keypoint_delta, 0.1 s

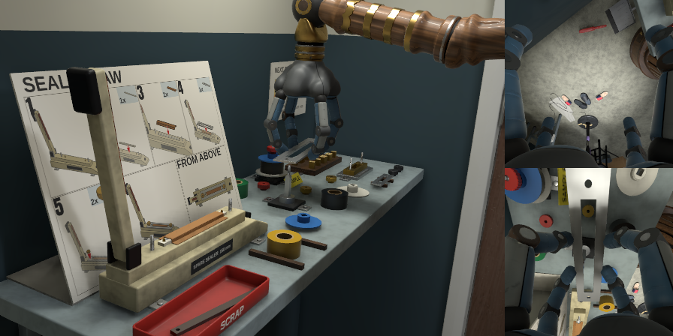R 117 247 1084, 0 100 0, 37 0 -93, 64, tips 0 -43 178, 41 1 178, 2 40 177, -42 -1 178. L -305 80 395, 0 100 0, 30 0 95, 195, tips 0 110 179, 110 0 179, 0 -110 179, -110 0 179. Base. Camera 365, 1 26 96, 100 -5 0

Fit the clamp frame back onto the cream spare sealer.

R474500454506500486493499512t500508497i488493496m494490497r512507496 L500500500 B500500500
